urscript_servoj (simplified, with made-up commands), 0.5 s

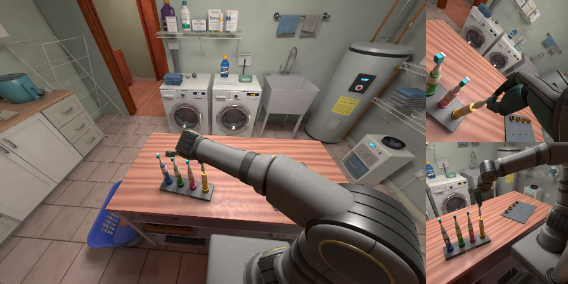R joints 74 6 126 111 -43 60 77, 381 243 284, 1 0 -100, 99 -14 1, 4, tips 13 28 104, 13 51 105, 6 38 53. Torso joints 586. Base. Camera 22 167 724, 73 6 -68, 9 -100 0
servoj([1.3001, 0.1089, 2.2034, 1.9326, -0.7586, 1.0389, 1.3517])
rq_move(244)
set_thumb([0.013, 0.028, 0.104])
set_index([0.013, 0.051, 0.105])
set_middle([0.006, 0.038, 0.053])
set_torso([0.586])
set_base([0.000, 0.000, 0.0000])

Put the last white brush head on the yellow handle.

servoj([1.3022, 0.0896, 2.1835, 1.9359, -0.7372, 1.0144, 1.3346])
rq_move(255)
set_thumb([0.014, 0.036, 0.102])
set_index([0.014, 0.043, 0.103])
